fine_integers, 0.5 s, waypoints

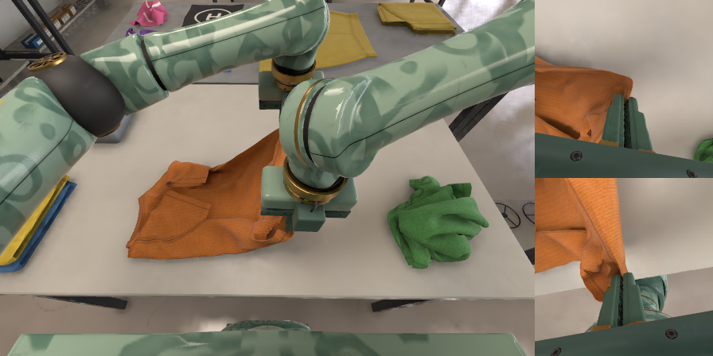R 304 -42 165, 0 7 -100, -1 -100 -7, 2. L 519 -41 165, 8 0 -100, 1 -100 0, 3. Base. Head 0 56. Camera 157 0 513, 56 0 -83, 0 -100 0
30404,-4166,16493,-30709,84,-23,184,51944,-4082,16527,-31356,-90,-1274,334,0,0,0,-11,9780

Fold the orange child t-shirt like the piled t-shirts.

30067,-6985,13427,-29800,4,-129,209,52963,-6943,13552,-31256,-109,-3231,175,0,-44,-1,-11,9927
